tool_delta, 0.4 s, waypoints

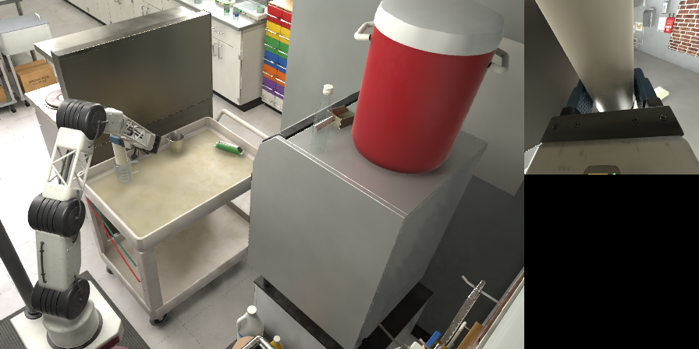R -663 1292 1780, -96 0 29, -29 0 -96, 62. Camera 2343, 4 65 76, 100 -6 0

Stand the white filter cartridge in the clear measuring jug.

R569500500500499500490
